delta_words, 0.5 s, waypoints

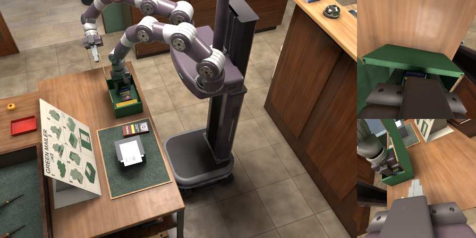R -431 1138 1321, 22 55 -80, -97 13 -18, 0. L -294 1247 1214, 0 100 0, 95 0 31, 55. Base. Camera 1270, 0 78 63, 100 0 0

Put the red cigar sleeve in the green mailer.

R right 0 L left 1 up 7 open 10 B500500500
